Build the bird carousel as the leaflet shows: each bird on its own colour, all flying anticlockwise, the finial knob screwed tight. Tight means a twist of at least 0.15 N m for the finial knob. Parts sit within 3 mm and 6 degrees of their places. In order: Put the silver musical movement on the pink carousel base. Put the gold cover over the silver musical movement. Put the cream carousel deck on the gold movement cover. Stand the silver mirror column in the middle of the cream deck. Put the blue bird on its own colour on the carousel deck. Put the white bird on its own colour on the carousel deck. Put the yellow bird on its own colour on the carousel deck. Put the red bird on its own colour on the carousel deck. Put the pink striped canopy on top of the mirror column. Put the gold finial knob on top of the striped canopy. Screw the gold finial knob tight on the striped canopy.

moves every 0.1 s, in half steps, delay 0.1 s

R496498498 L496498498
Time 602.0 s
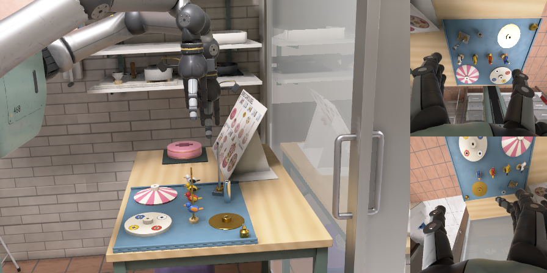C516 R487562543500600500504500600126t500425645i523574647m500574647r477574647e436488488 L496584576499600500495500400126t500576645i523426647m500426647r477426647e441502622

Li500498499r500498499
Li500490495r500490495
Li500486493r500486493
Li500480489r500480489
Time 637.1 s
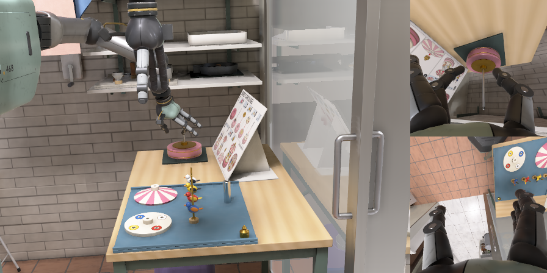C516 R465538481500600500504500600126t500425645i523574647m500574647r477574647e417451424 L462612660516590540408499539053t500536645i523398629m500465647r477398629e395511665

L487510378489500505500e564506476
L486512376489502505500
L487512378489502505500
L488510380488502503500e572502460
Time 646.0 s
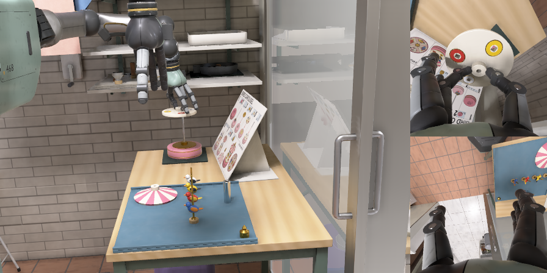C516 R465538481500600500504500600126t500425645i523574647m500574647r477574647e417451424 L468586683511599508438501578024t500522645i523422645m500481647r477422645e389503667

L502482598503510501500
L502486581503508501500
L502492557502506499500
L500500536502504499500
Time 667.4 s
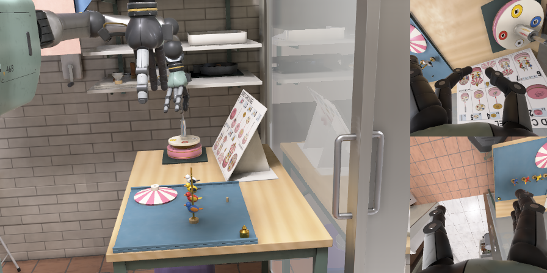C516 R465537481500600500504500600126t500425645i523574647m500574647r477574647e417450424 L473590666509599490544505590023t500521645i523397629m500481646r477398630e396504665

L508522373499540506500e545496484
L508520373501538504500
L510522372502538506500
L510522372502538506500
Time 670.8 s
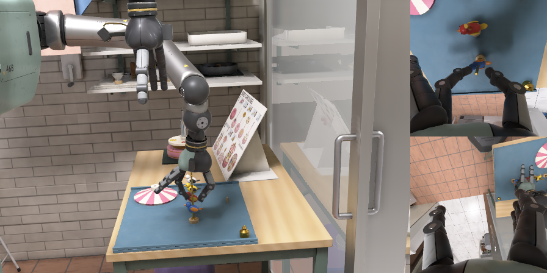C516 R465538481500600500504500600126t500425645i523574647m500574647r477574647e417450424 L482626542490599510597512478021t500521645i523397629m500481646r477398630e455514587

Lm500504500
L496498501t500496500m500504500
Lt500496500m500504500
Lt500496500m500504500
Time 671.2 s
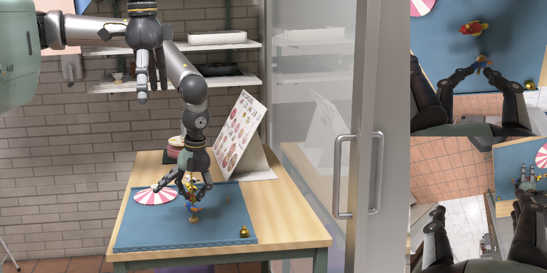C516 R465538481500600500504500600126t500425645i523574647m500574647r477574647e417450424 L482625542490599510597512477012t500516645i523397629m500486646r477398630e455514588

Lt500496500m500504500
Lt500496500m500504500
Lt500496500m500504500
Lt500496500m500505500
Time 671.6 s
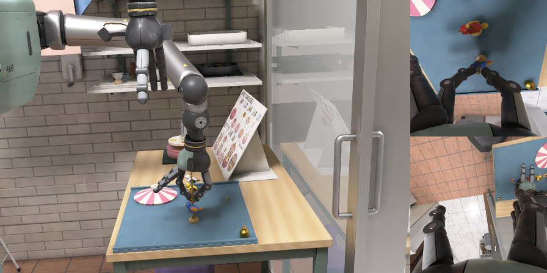C516 R465538481500600500504500600126t500425645i523574647m500574647r477574647e417450424 L482625542490599510597512477005t500512645i523397629m500490646r477398630e455514588

Lt500496500m500505500
Lt500499500m500503499
Lt500496498i500504503m500507496r500503502
Lt500494497i500506505m500510494r500506505
Li500506505m500510495r500506505
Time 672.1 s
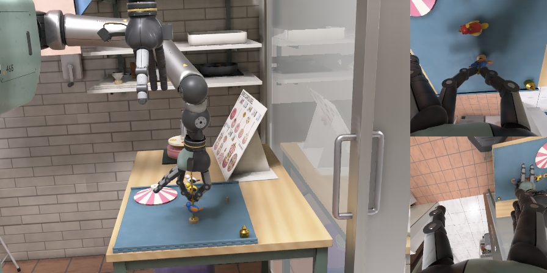C516 R465538481500600500504500600126t500425645i523574647m500574647r477574647e417450424 L482625542490599510597512477001t500511645i523400631m500492646r477401632e455514588

Lt500493497i500506505m500510496r500506505
L498490501i500506505r500506505
L498478501i500507505r500507505
L498462501i500507504r500507504
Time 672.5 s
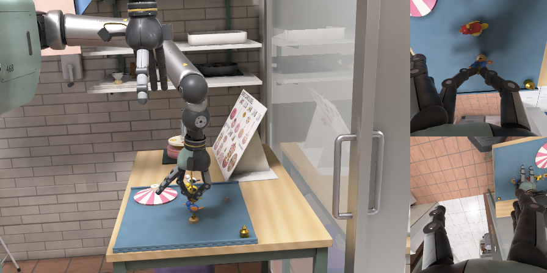C516 R465538481500600500504500600126t500425645i523574647m500574647r477574647e417450424 L482623542490599510597512477001t500511644i523407637m500492646r477408638e456512588

L496448501t500495498i500507504m500509497r500504503
L494442509t500497499i500507504m500505498r500503502
L492444520i500503502r500501501
L488452542i500499500m500505498r500497497e494456541
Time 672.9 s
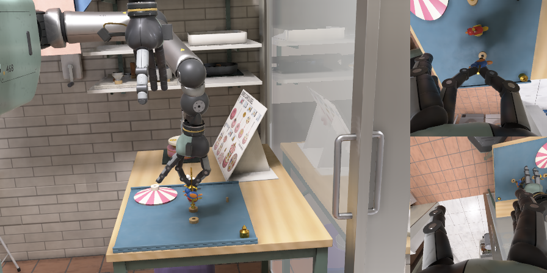C516 R465538481500600500504500600126t500425645i523574647m500574647r477574647e417450424 L481612544490599510597512477002t500511645i523415642m500492647r477412641e455505593

L482460570498500501500i500496498e487448562
L477468593i500496497r500496497e479460582
L472474611i500497498r500499500e469472596
L470482620500498500500e459482603
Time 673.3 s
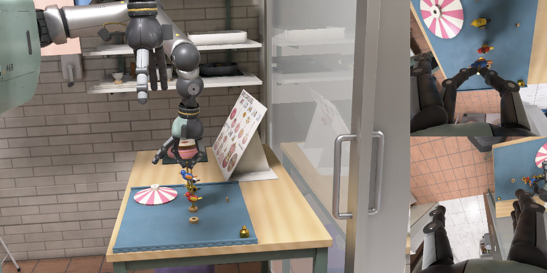C516 R465538481500600500504500600126t500425645i523574647m500574647r477574647e417450424 L477605563490599509597512477002t500511645i523411639m500492647r477408638e450496611

L470486622e452484600
L468488624r500498498
L470490622r500496497
L470490622501498502500
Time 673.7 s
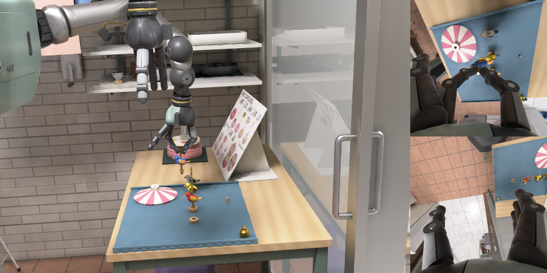C516 R465538481500600500504500600126t500425645i523574647m500574647r477574647e417451424 L471603590490599509597512478002t500511645i523410639m500492647r477408637e438493633

L469490621r500501500
L468490624r500501500
L469490621
L470490620502498499500t500496498i500501500m500507497r500503502
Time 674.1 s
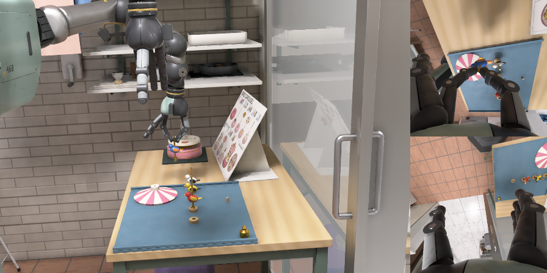C516 R465538481500600500504500600126t500425645i523574647m500574647r477574647e417451424 L465601617490599509597512479002t500511645i523410639m500492647r477408637e421494651

L470490622t500495498i500503501r500505503
L469490621501498502500i500504503m500509497r500506504
L470490620t500494498i500505503m500510496r500507504
L469490621t500493497i500506503r500506504
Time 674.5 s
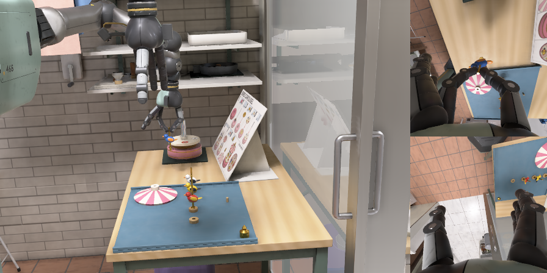C516 R465538481500600500504500600126t500425645i523574647m500574647r477574647e417451424 L459599644489599509597512480001t500511645i523413641m500492647r477413640e404498661

L468490619502498499500i500505503r500507504
L469490618i500505503r500506503
L470490620503498501500i500504502m500510495r500504502
L470488620
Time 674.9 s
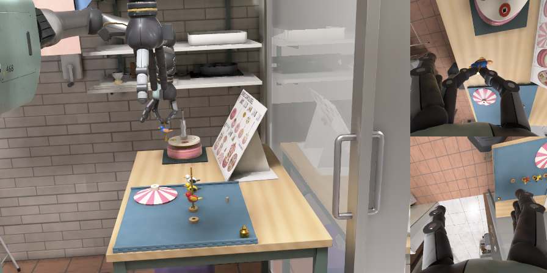C516 R465538481500600500504500600126t500425645i523574647m500574647r477574647e417451424 L453597671490599509598512481001t500511644i523420644m500492647r477420644e391503666

L471488614
L473490606i500501500r500502500
L476490589
L482492570502498499500
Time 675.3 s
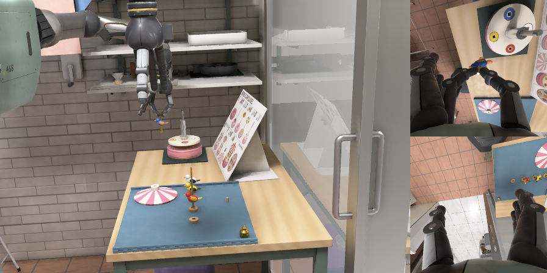C516 R465538481500600500504500600126t500425645i523574647m500574647r477574647e417451424 L447596695489599508598512481001t500511644i523422645m500492646r477423645e388505667

L488492550
L492494527t500495498m500508497
L497496509t500497499i500497499m500505498r500496499
Li500493497m500504498r500492497
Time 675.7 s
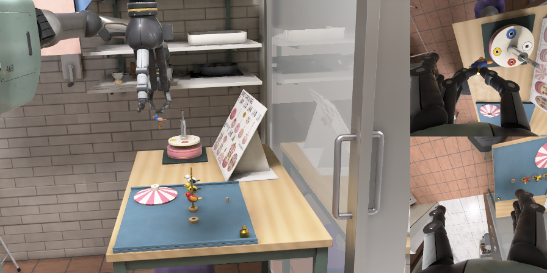C516 R465538481500600500504500600126t500425645i523574647m500574647r477574647e417451424 L446595702490599509598512482001t500511645i523421644m500492647r477420644e389504667

L498496497i500491496r500491496
Li500492496m500505498r500493496
Li500494497r500495497
hold
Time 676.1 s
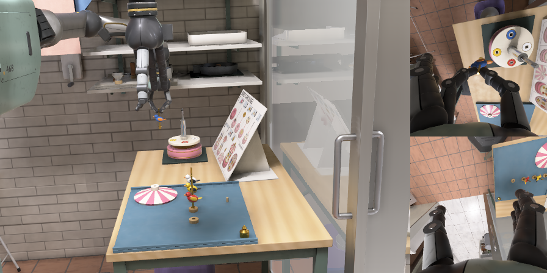C516 R465538481500600500504500600126t500425645i523574647m500574647r477574647e417451424 L446595702490599509598512482002t500511645i523412640m500491646r477413640e389504667

Li500498498r500497498 B500501501
Li500497498
B500502501
Li500499499 B500503501
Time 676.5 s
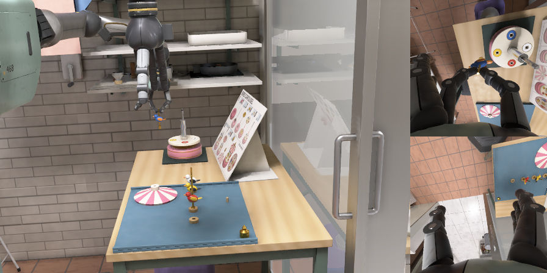C516 R465538482500600500504500600126t500425645i523574647m500574647r477574647e417451425 L445595703490599509598512483002t500511645i523408638m500491646r477410638e389504667

Li500499499 B501503502
B501503502
Li500501500 B500504502
B500504502
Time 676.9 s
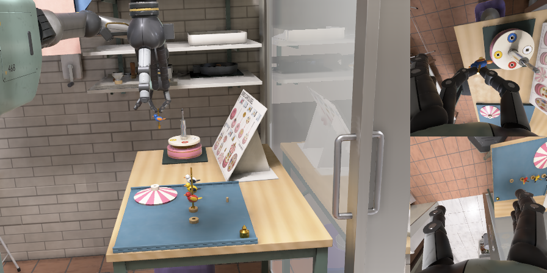C516 R466538484500600500503500600126t500425645i523574647m500574647r477574647e418451427 L445595705490599509598512483002t500511645i523408637m500491646r477410638e388504669

B501504503
B501505503
B500505503
B500505503
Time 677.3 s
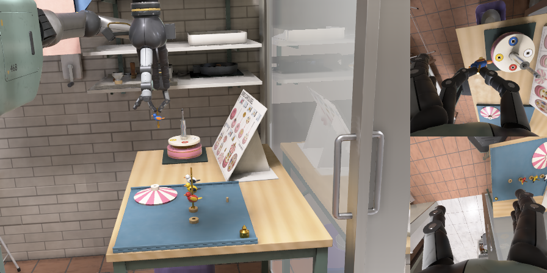C516 R467538487500600500502500600126t500425645i523574647m500574647r477574647e419451429 L443595708490599509598512484002t500511645i523410638m500491646r477410638e387504671

B501505504
B501505503
B500505503
B500506503
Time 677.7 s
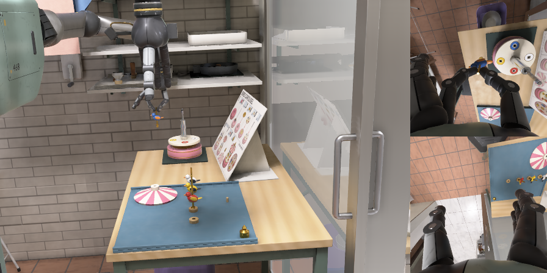C516 R467538491500600500501500600126t500425645i523574647m500574647r477574647e421451432 L442595711489599509598512485002t500511645i523410638m500491646r477410638e386504674

B501506504
B501505503
B500505503
B500505503
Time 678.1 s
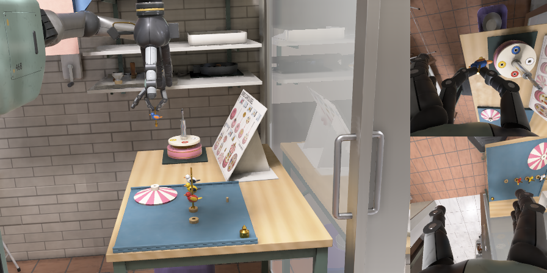C516 R468538494500600500500500600126t500425645i523574647m500574647r477574647e422451435 L440595714489599509598512486002t500511645i523410638m500491646r477410638e385504677

B501504503
B501504503
B500504502
B500504502
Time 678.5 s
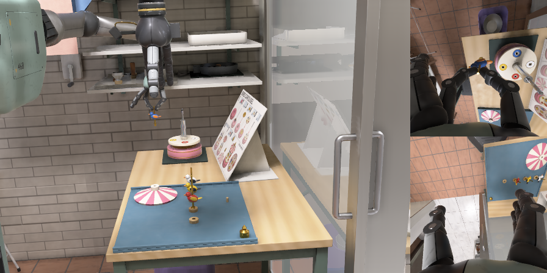C516 R468538497500600500499500600126t500425645i523574647m500574647r477574647e423451438 L439595717489599509598512487002t500511645i523410638m500491646r477410638e384504679

B501504502
B501503502
B500502502
B500502501
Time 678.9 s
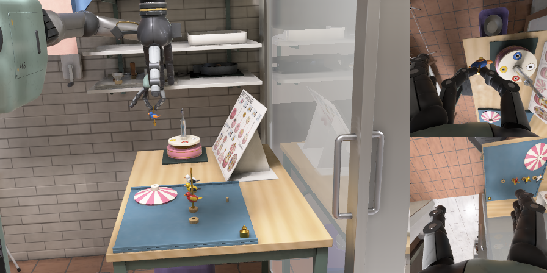C516 R469538499500600500499500600126t500425645i523574647m500574647r477574647e424451439 L438595719489599508599512487002t500511645i523410638m500491646r477410638e383504680

B500502501
hold
hold
hold
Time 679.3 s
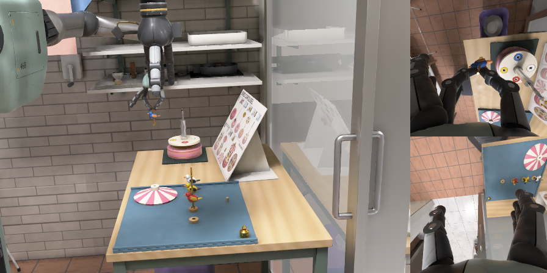C516 R469538500500600500499500600126t500425645i523574647m500574647r477574647e424451440 L438595719489599508599512488002t500511645i523410638m500491646r477410638e383504681

hold
L509500496
L523502494
L540504492500502500500
L556508490
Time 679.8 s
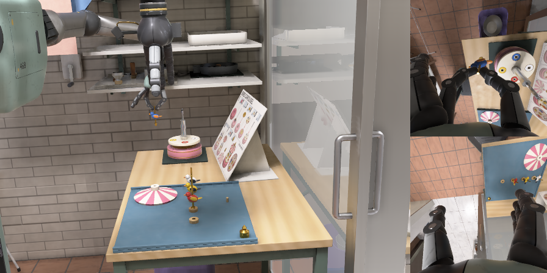C516 R469538500500600500499500600126t500425645i523574647m500574647r477574647e424451440 L441596719489599508599512487002t500511645i523410638m500491646r477410638e389503679

L575512490500504500500
L589516488502504499500
L583516487503504501500
L570516489m500506498
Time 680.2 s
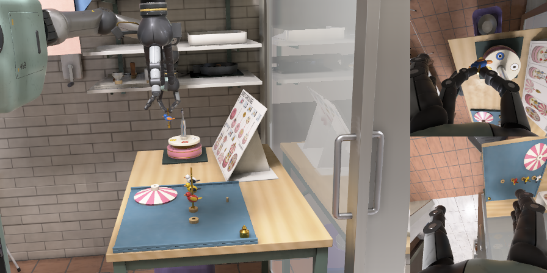C516 R469538500500600500499500600126t500425645i523574647m500574647r477574647e424451440 L459600716489599509598512485002t500511645i523410638m500491646r477410638e410504671

L551514489502502499500i500501501m500505498r500501501
L533514492501502497500i500500501
L514514495
L501514497r500499500
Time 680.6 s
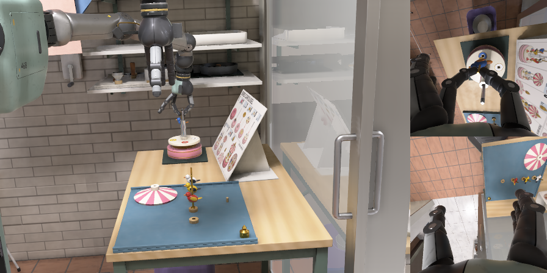C516 R469538500500600500499500600126t500425645i523574647m500574647r477574647e424451440 L469604715489599509598512483002t500511645i523409638m500491647r477410639e422510663

L496508498i500500499
L496500498i500498498r500499499
Li500499499r500496497
hold
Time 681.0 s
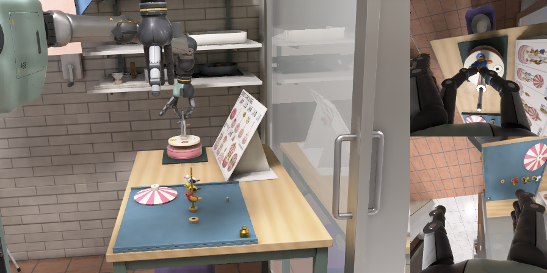C516 R469538500500600500499500600126t500425645i523574647m500574647r477574647e424451440 L470606715490599509598512483002t500511645i523409638m500491647r477409639e422511663

Lr500499499
Lr500500499
L494496495
L494494492r500502501
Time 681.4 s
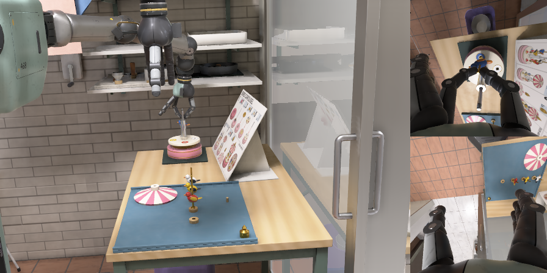C516 R469538500500600500499500600126t500425645i523574647m500574647r477574647e424451440 L470606715490599509598512483002t500511645i523409638m500491647r477407637e422510663

hold
hold
hold
L495498496500502500500
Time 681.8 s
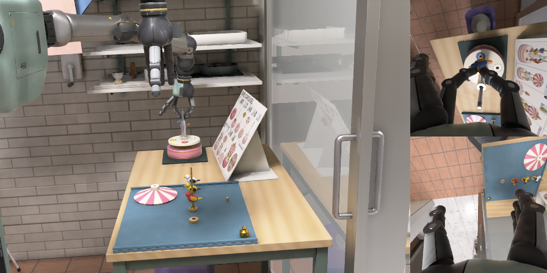C516 R469538500500600500499500600126t500425645i523574647m500574647r477574647e424451440 L469605715490599509598512483002t500511645i523409638m500491647r477409638e421510664

L492502496501504502500
L491504497501504502500
L492506496500504500500
L495506496
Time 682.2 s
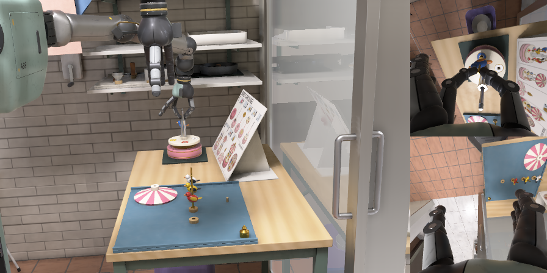C516 R469538500500600500499500600126t500425645i523574647m500574647r477574647e424451440 L469607715489599510597513481002t500511645i523409638m500491647r477409638e420510664

L497504495
L498502497
L498500497
L497502495
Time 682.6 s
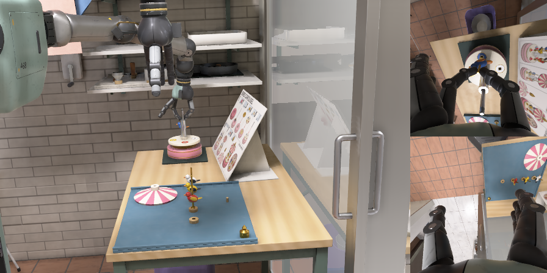C516 R469538500500600500499500600126t500425645i523574647m500574647r477574647e424451440 L469608715489599509597512480002t500511645i523409638m500491647r477409638e421511664

L495504496
L496504498
L498506497500502500500
L498496497500500500500
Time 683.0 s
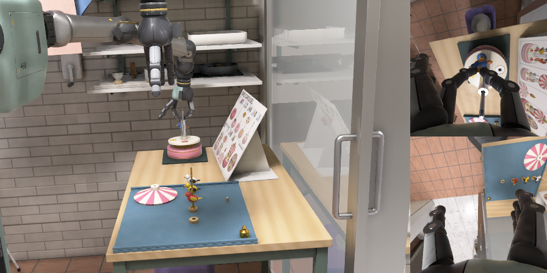C516 R469538500500600500499500600126t500425645i523574647m500574647r477574647e424451440 L469609714489599509597512480001t500511645i523409638m500491646r477409638e421512663

L496494498500500500500i500501501m500506498r500501501
Li500502501r500502501
hold
Li500502501r500502501
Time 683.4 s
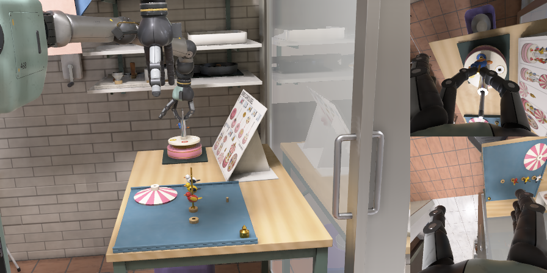C516 R469538500500600500499500600126t500425645i523574647m500574647r477574647e424451440 L469609715489599509597512480001t500511645i523410639m500491646r477410639e421512663

hold
Lm500505498
Li500499500r500499500
L495496496500502500500
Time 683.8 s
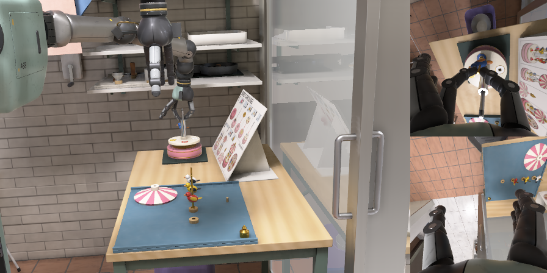C516 R469538500500600500499500600126t500425645i523574647m500574647r477574647e424451440 L469609715489599509597512480001t500511645i523411639m500491647r477411639e421512663

L495494496i500499499r500499499
L496492498
L498492497500498500500
L497490495500496500500
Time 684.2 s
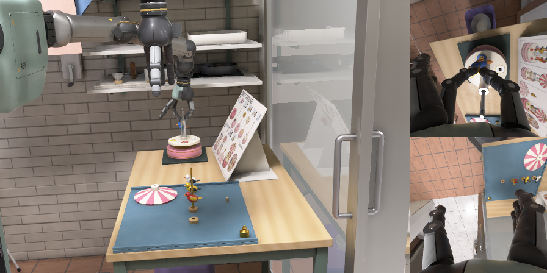C516 R469538500500600500499500600126t500425645i523574647m500574647r477574647e424451440 L469608715489599509597512479002t500511645i523410639m500491647r477411639e421511663

L495492496501494502500
L495492496501494502500
L497492495500496500500
L496494498502496499500
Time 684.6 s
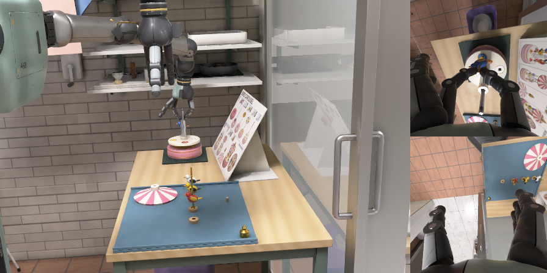C516 R469538500500600500499500600126t500425645i523574647m500574647r477574647e424451440 L468607715488599509598513483002t500511645i523410638m500491647r477410638e422511663

hold
L495498496
L497500495
L497502495
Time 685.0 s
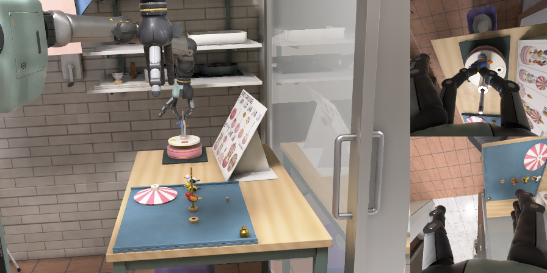C516 R469538500500600500499500600126t500425645i523574647m500574647r477574647e424451440 L468607715488599510598513484002t500511645i523410638m500491647r477410638e422511663

L495502496
L496504498
L498504497500504500500
L499504496500506500500
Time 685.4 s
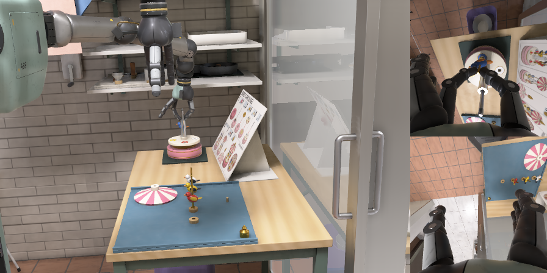C516 R469538500500600500499500600126t500425645i523574647m500574647r477574647e424451440 L468609715488599510598513484002t500511645i523410638m500491647r477410638e422512662

L499506496500506500500
L498506497500504500500
L495494496500500500500
hold
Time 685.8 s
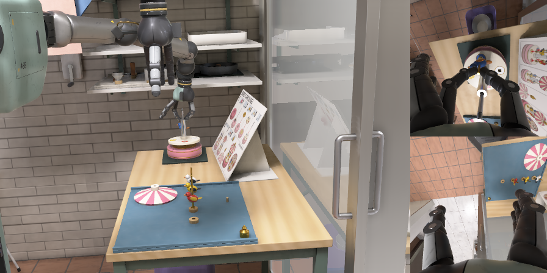C516 R469538499500600500499500600126t500425645i523574647m500574647r477574647e424451440 L469609715488599510597513481001t500511645i523410638m500492646r477410638e423513662

hold
hold
hold
hold
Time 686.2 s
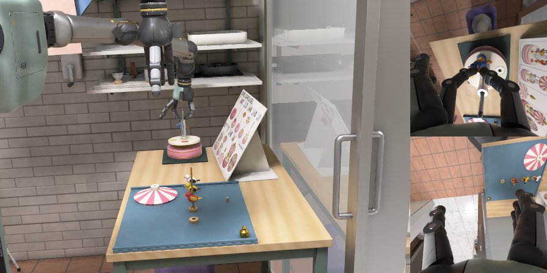C516 R469538500500600500499500600126t500425645i523574647m500574647r477574647e424451440 L469609715488599510597513481001t500511645i523410638m500492646r477410638e423513662

hold
hold
L498496497500502500500
L498494497
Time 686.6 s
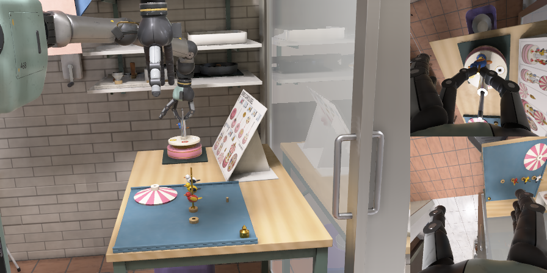C516 R469538500500600500499500600126t500425645i523574647m500574647r477574647e424451440 L469609715488599510597513481001t500511645i523410638m500492646r477410638e423513662

L497492495
L495492496501498497500
L493492497501496497500
L493492497499496498500
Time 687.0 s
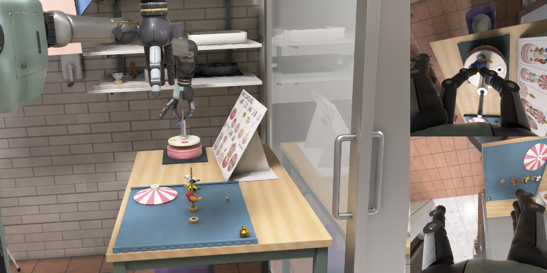C516 R469538500500600500499500600126t500425645i523574647m500574647r477574647e424451440 L469608715489599510597513481001t500511645i523410638m500491646r477410638e421511663

L495492496499496498500
hold
L495494496501496497500
L495492496
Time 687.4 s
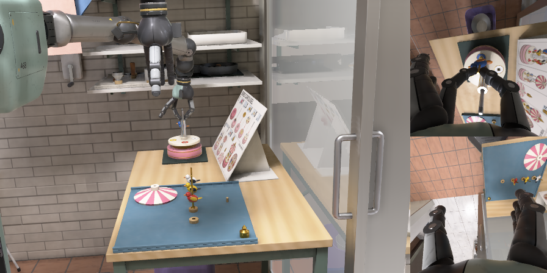C516 R469538500500600500499500600126t500425645i523574647m500574647r477574647e424451440 L469608715490599509598512484001t500511645i523410638m500491646r477410638e420511664

hold
L497496495500498500500
L495500496
L498502497
